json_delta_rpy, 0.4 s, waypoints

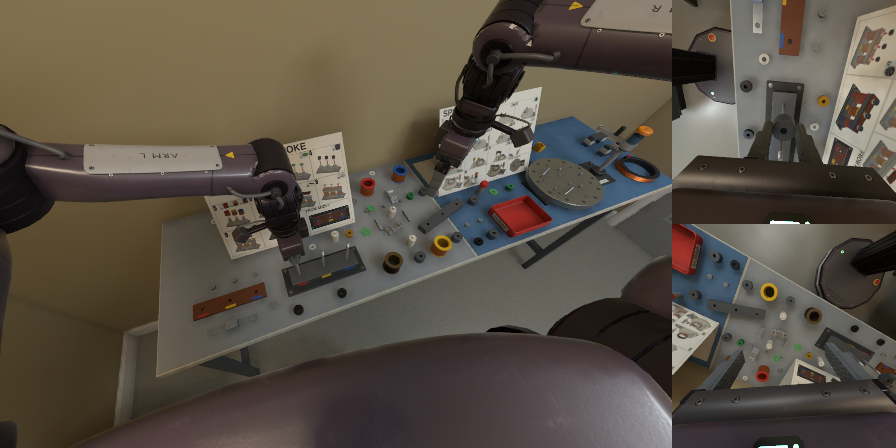R 465 -352 314, 0 0 -100, -63 78 0, 110. L 437 14 160, 0 0 -100, 99 11 0, 31. Base. Camera 127 -19 711, 55 -14 -82, -24 -97 0

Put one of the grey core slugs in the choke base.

{"right": {"position": {"x": -0.4, "y": -0.9, "z": -0.2}}, "left": {"position": {"x": 0.1, "y": -0.6, "z": -46.3}, "rotation": {"roll": 0.0, "pitch": -0.1, "yaw": 0.0}, "grip": 0.19}}
